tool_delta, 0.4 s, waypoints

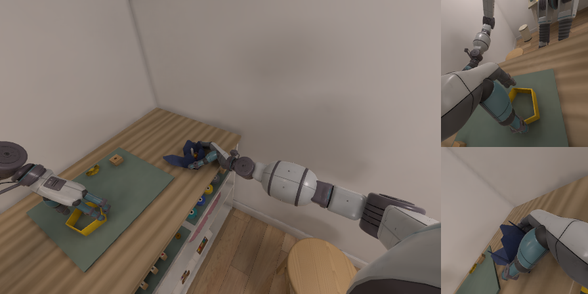R -127 605 569, -98 18 -10, -9 6 99, 102, tips 21 -6 153, 30 121 155, 6 113 155. L -453 579 290, 0 100 0, -100 0 6, 107, tips 22 6 153, 33 -119 157, 9 -123 154. Base. Head -24 44. Camera 1464, 0 69 72, 100 0 0

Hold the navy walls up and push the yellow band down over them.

R500500500500500500498t500502501i500500500m500498500 L500502527500500500492t500494500i500493498m500506500 B500500500 E500500
